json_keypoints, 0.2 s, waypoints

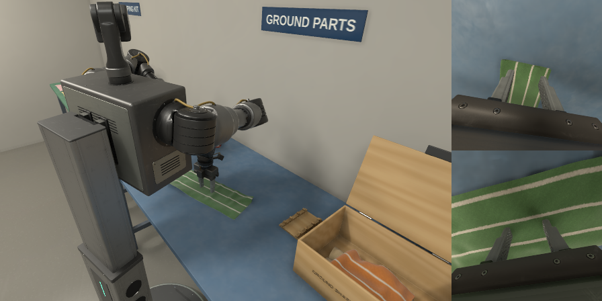R 379 3 21, 0 0 -100, 0 -100 0, 56. L 369 234 132, 0 0 -100, 100 0 0, 45. Base. Camera -370 -711 803, 68 54 -49, 62 -79 -1
{"right": {"points": [378.9, 3.0, 140.8, 378.9, 41.0, 20.8, 379.0, -35.1, 20.8]}, "left": {"points": [369.1, 233.7, 251.6, 402.0, 233.6, 131.7, 336.9, 233.7, 131.5]}, "base": [0.0, 0.0, 0.000]}

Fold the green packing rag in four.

{"right": {"points": [378.8, 2.9, 133.6, 379.0, 41.1, 13.7, 379.2, -35.0, 13.6]}, "left": {"points": [369.1, 233.6, 251.6, 402.0, 233.4, 131.7, 336.9, 233.5, 131.5]}}
